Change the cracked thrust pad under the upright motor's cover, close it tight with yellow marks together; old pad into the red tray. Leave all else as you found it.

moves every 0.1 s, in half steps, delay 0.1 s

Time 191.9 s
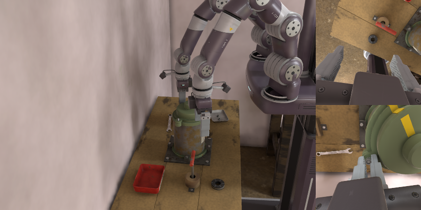C529 R517690600500600500498500400021e557576611 L530664507500600500489500599094e572553521

R500498500500600500500
R500498502500608500500
R502498502500608500500
R502498502500610500500
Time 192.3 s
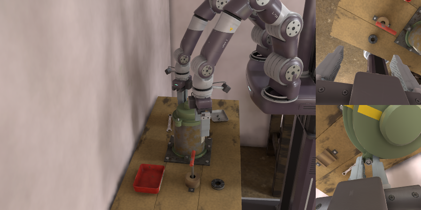C529 R517690600500600500435500424018e557576611 L530664507500600500489500599094e572553521

R502498502500610500500
R502498500500608500500
R502498500500608500500
R502498502500608500500
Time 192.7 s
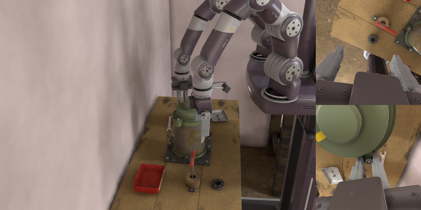C529 R517690600500600500400500498018e557576611 L530664507500600500489500599094e572553521

R502498502500610500500
R502500502500610500500
R502500502500610500500
R502498502500610500500
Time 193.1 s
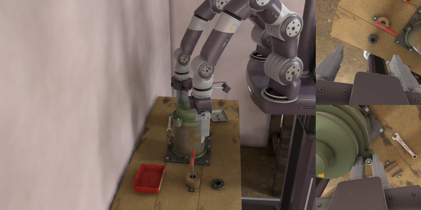C529 R517690600500600500431500573018e557576611 L530664507500600500489500599094e572553521

R502498500500610500500
R502498500500610500500
R502498502500610500500
R502498502500608500500
